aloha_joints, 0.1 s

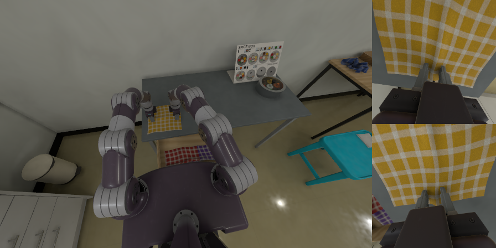R joints -17 67 12 55 0 46 -74, 565 -36 814, 0 0 -100, 100 0 0, 32. L joints -5 67 9 61 0 43 -84, 578 144 813, 0 1 -100, -100 -1 0, 29. Torso joints 724. Base. Head -10 58. Camera 10 -11 1585, 52 -9 -85, -17 -99 0
[-0.089, 1.176, 0.149, 1.070, -0.009, 0.745, -1.468, 0.30, -0.293, 1.174, 0.217, 0.955, 0.005, 0.796, -1.286, 0.34, 0.724, 0.000, 0.000, 0.000, -0.173, 1.012]

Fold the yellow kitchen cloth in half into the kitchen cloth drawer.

[-0.088, 1.179, 0.148, 1.068, -0.008, 0.746, -1.469, 0.34, -0.293, 1.174, 0.219, 0.956, 0.007, 0.791, -1.288, 0.36, 0.724, 0.000, 0.000, 0.000, -0.173, 1.012]
